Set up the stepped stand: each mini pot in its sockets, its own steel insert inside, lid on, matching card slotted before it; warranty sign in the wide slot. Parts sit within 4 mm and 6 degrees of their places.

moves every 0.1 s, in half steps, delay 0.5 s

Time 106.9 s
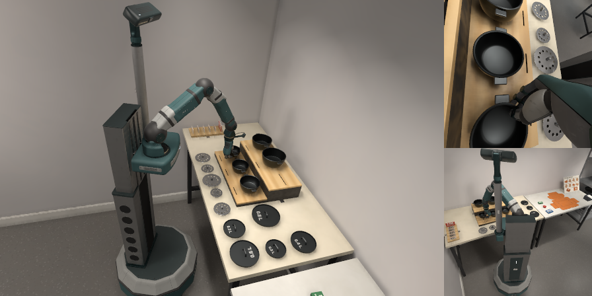C534 R532770621524583550460555427002t514538624i524555625m506555625e486639585

R498500498
hold
Rt501507497i499495498m500494496
R500500500500500500500t501506498i499496499m500496497
Rt500502500i500499500m500499500
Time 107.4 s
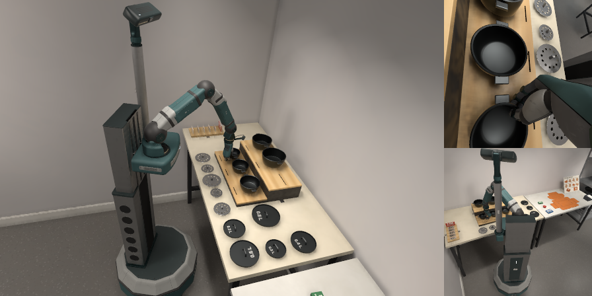C534 R532775621524583550460555427002t514538624i524555625m506555625e488642586

R500498498t500499500i500501500m500501501
Rt500497500i500503500m500503501
Rt500495500i500505500m500505500
Rt501493500i500507500m500508500
R500494498
R498474496t501497500
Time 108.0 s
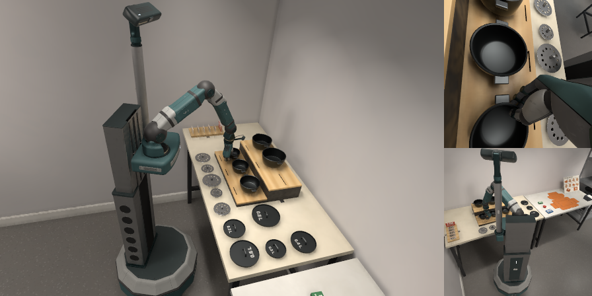C534 R532775621524583550460555427002t514538624i524555625m506555624e488642587

R496450492t500496500i500505500m500505500
R492434494502492498500
R486430498504480496500
R478442502506462494500
R472460505508444490500
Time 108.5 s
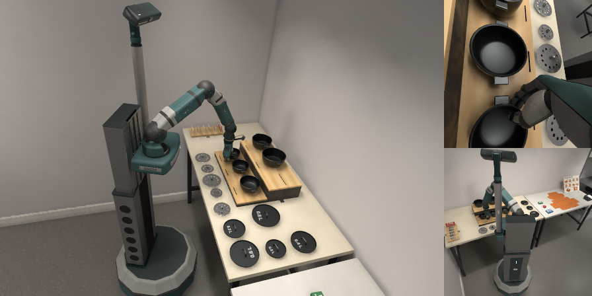C534 R532774620524583550460556427017t515530624i524562625m506563625e488642586

R468480507510432486500
R464492509508426484500
R462500509506424482500
R462506511506424480500
R462510511504424478500
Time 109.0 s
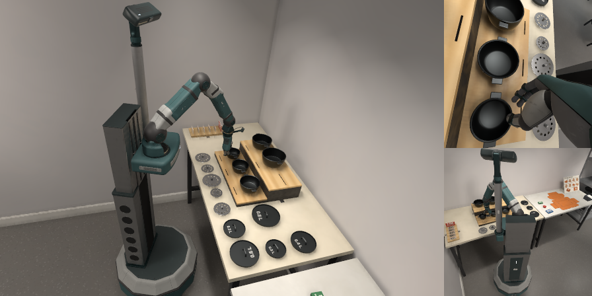C534 R529759620519581556473559424025t514527624i524567625m506567625e481629581

R462512513502426478500
R462512513500426476500
R460514515500426474500
R460516515498426474500
R458518515495426472500
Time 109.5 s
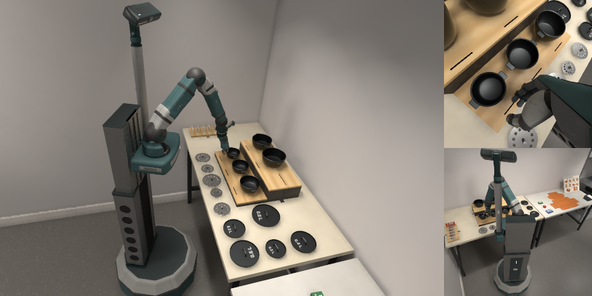C534 R518756623489576564534563430026t514527624i524567625m506567625e475623579

R458518517495426470500
R458518517495428470500
R456520517493428468500
R456520517493430468500
R456522515493430466500
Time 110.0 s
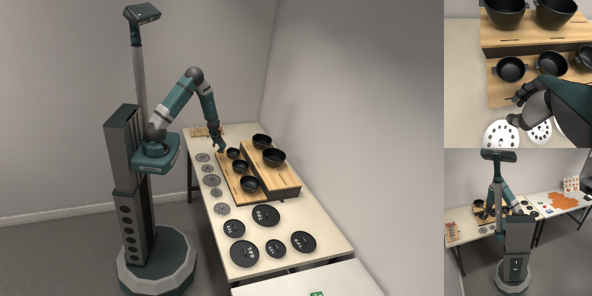C534 R507760625467582547582549472026t514527624i524567625m506567625e473624582

R454522515491430464500
R454522515491434464500
R456520513493438466500
R464516511495450472500
R474512508496464480500
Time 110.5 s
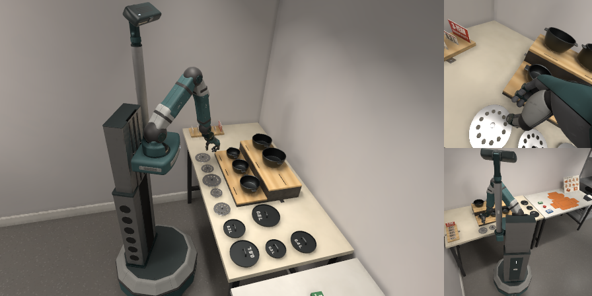C534 R497766628470593519592523532026t514527624i524567625m506567625e471626588

R484508504498482488500
R492504502500494496500
R498500500
hold
R500502500
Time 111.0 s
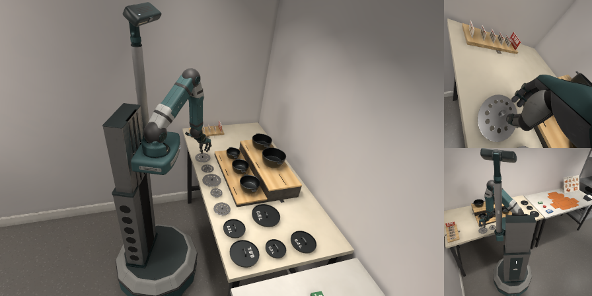C534 R487772630495600501563502578026t514527624i524567625m506567625e468631596

R498514502
R498526502
R500532502
R500532500
R500528498
